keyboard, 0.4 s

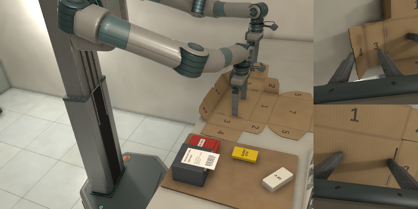R 294 828 1181, 0 100 0, -47 0 -88, 127. L 404 748 1409, -6 99 -11, -48 -13 -87, 64. Base. Camera 843, -6 55 83, 100 10 0

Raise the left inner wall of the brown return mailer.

L> a26 r38 s47 k4 j2 x35
